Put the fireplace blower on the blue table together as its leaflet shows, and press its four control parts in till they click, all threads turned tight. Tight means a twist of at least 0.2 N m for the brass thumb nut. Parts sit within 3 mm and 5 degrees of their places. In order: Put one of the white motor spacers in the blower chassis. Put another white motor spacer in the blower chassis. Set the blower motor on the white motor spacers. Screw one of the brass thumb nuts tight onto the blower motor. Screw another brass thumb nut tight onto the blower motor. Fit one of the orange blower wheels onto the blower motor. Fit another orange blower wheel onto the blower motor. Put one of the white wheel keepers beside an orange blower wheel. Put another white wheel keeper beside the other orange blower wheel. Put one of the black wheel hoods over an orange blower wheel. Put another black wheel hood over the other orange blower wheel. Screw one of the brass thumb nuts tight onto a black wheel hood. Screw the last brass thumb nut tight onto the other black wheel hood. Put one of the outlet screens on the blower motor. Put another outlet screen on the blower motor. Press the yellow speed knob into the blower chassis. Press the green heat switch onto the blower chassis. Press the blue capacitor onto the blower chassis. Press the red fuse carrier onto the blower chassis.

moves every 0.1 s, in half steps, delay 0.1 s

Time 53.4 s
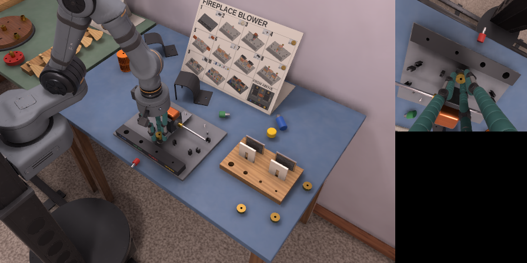C550 R457726439500600500413500451025e427603443

R500500500500586500500
R500500500499610502500
R500500500499614502500
R500500500500616500500
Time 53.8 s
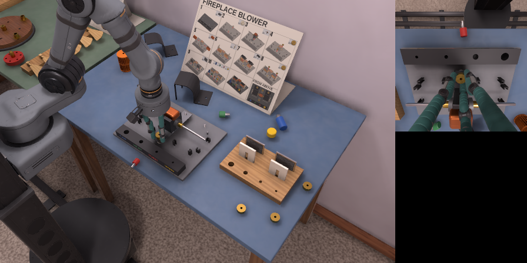C550 R457726439500600500400500504025e426604444

R500500500500616500500
R500500500499614502500
R498500499500614500500
R498500499498616499500
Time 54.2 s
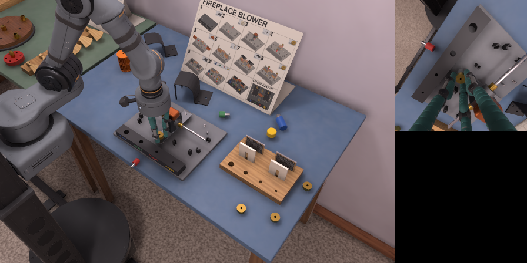C550 R457726439500600500439499579025e425605445

R498500499499616502500
R498500499499616502500
R498500499500616500500
R497500501500614500500
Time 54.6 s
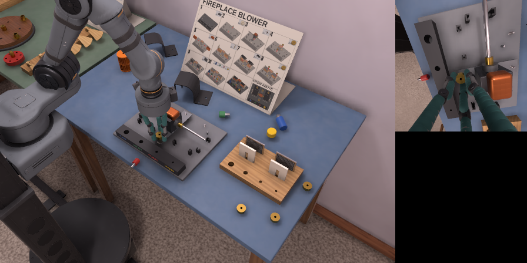C550 R457726439500600500523500597025e424606446

R497500501499614502500
R497502501499616502500
R499502502499616502500
R499502502499616502500
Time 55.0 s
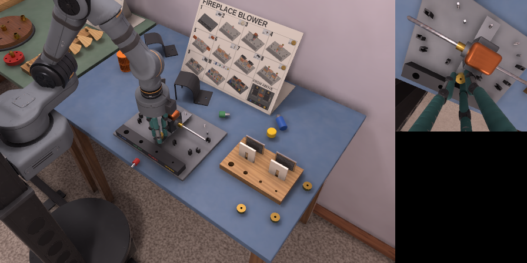C550 R457726439500600500590500544025e423606446

R499502502497616501500
R499502502497616501500
R499502502500614500500
R499502502500614500500
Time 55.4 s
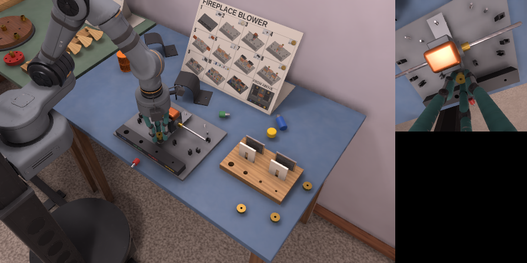C550 R457726439500600500591500458025e422607447

R499502502499616502500
R499502502499616502500
R499502502499612502500
R499502502499576502500
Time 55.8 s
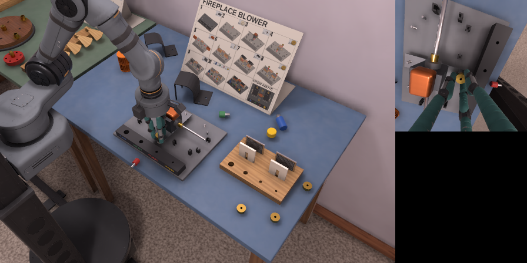C550 R457726439500600500526500403025e421608447

R499502502500530500500
hold
hold
R500502500500498500510
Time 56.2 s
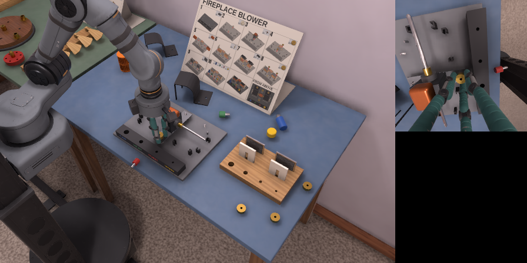C550 R457726439500600500492500400025e421608448

R500502500500498500506
hold
hold
R500498500500482500500
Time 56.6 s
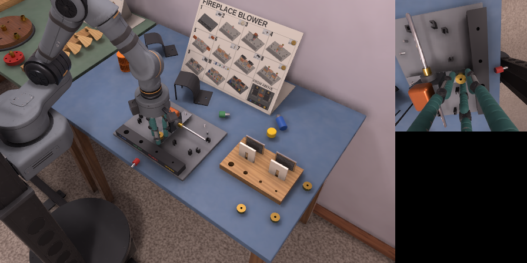C550 R457727439500600500492500400031e421609448

R502498501500438500500
R502500501500400500500
R500500500500386500500
R500500500500386500500
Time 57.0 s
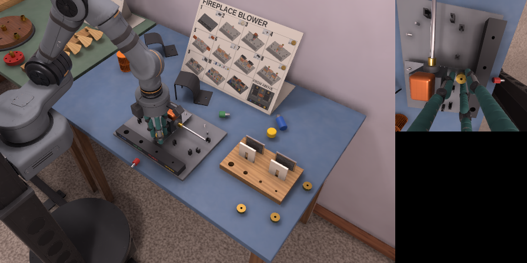C550 R457726439500600500534500406031e421608448

R500500500503386499500
R500500500503386499500
R501500498500386500500
R500500500500386500500e499502502
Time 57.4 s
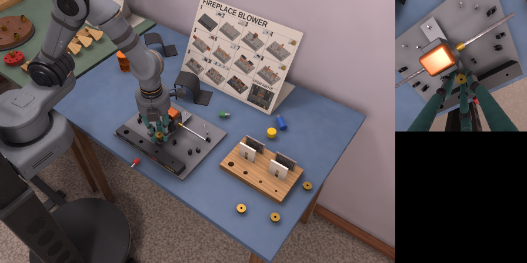C550 R457726439500600500594500466031e422607447

R500500500502386501500
R498500499502386501500
R500500500501386498500
R502500501501386498500
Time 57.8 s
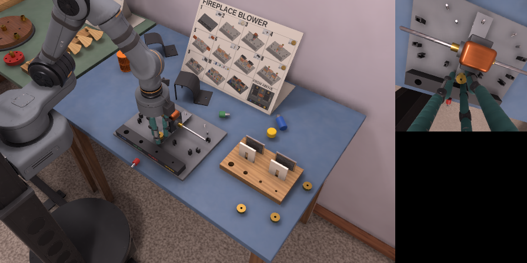C550 R457726439499600500586500550031e423607447

R500500500502386501500
R500500500502386501500
R500500500500386500500
R500500500500386500500
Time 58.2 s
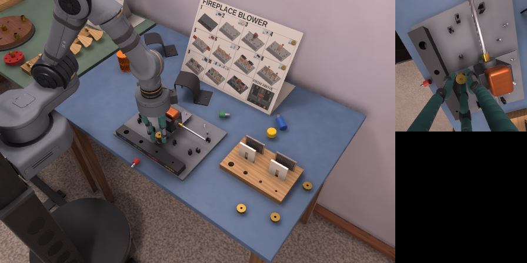C550 R457726439500600500517500599031e424606446

R498500499502386501500
R501500498502386501500
R500500500500386500500
R500500500500386500500
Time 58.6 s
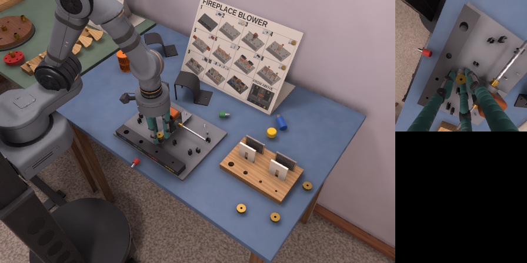C550 R457726439500600500435500576031e425605445

R500500500502386501500
R500500500502388501500
R500500500503388499500
R500500500501404498490
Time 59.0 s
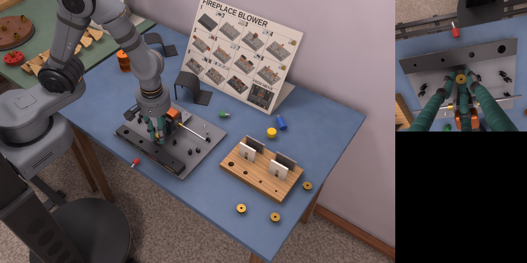C550 R457726439500600500401500510031e426604444

R500500500500448500500
hold
hold
hold
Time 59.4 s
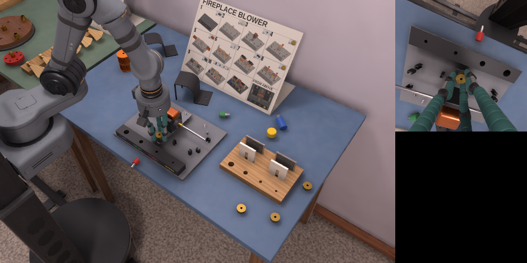C550 R457726439500600500410500456026e427603443

R498500499500500500493
R498500499500518500504
R498500499500564500500
R498500499500602500500
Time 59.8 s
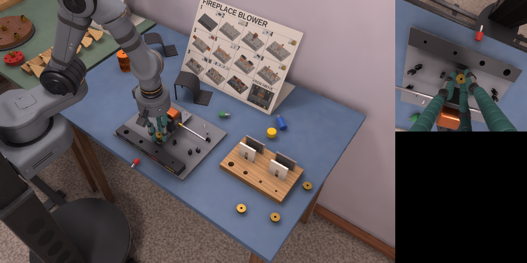C550 R457726439500600500408500461025e427603443

R498500499499614502500
R498500499499616502500
R497500501499616502500
R497502501500614500500
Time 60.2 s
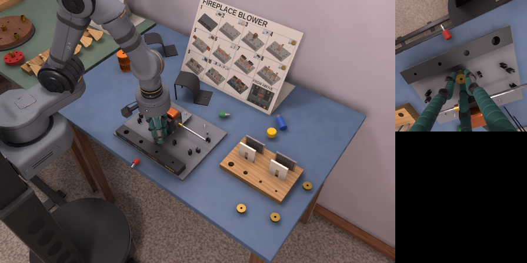C550 R457726439500600500409500541025e426604444

R499502502499614502500
R499502502499616502500
R499502502500616500500
R499502502498616499500
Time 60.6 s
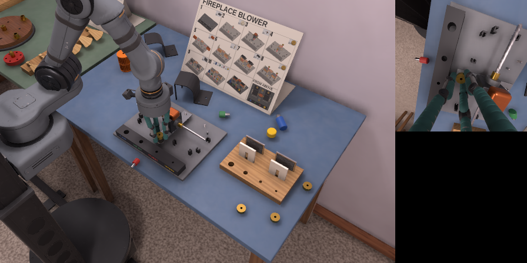C550 R457726439500600500474500597025e425605445

R499502502497616501500
R499502502500614500500
R499502502500614500500
R499502502500616500500
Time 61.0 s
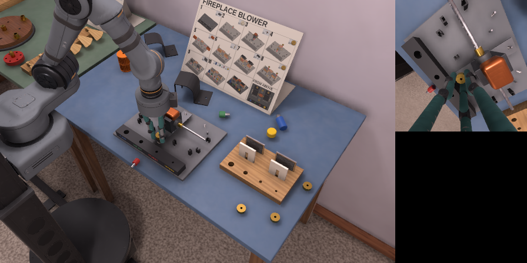C550 R457726439500600500558500582025e424606446

R499502502500616500500
R499502502500614500500
R499502502499614502500
R500502500499616502500
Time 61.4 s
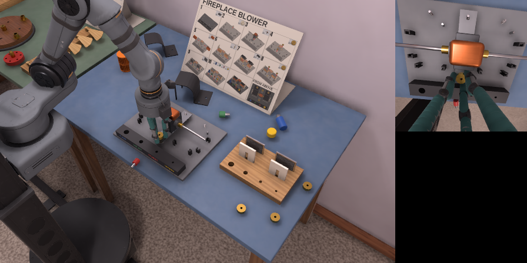C550 R457726439500600500598500518025e423607447

R500502500497616501500
R500502500497616501500
R500502500500616500500
R500502500500614500500
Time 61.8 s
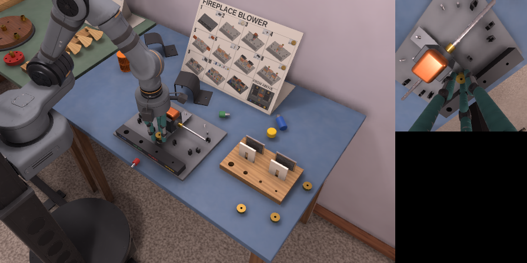C550 R457726439500600500576500435025e422608447

R500502500499614502500
R500502500499598502500
R500502500499554502500
hold
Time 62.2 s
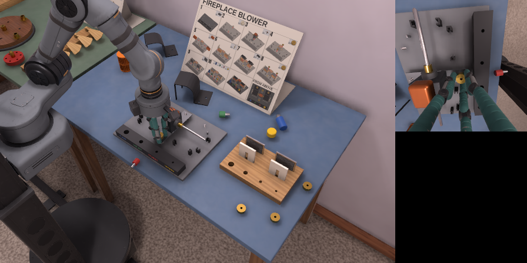C550 R457726439500600500493500400025e421609448

hold
R500502500500498500510
R500502500500498500506
hold
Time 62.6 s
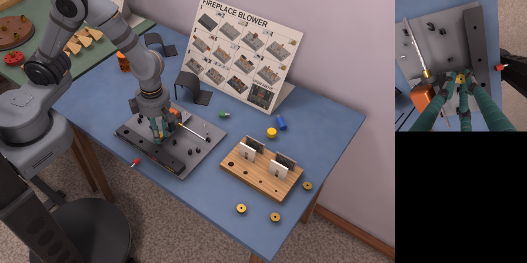C550 R457726439500600500486500401025e421609448

hold
R500500500500496500500
R500500500500460500500
R500500500500416500500
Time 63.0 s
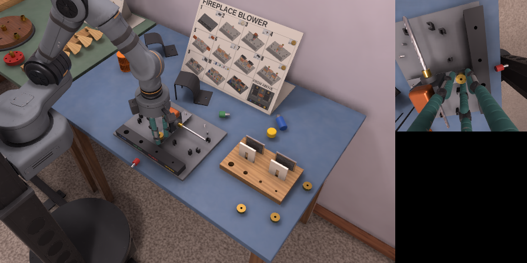C550 R457727439500600500487500401031e421609448

R500500500500392500500e497502503
R500500500501386498500
R500498500501386498500
R501500498500386500500
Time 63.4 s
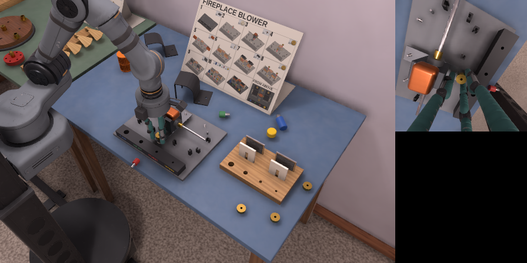C550 R457727439500600500549500413031e421609448

R501500498502386501500
R500500500502386501500
R500500500500386500500
R500500500501386498500
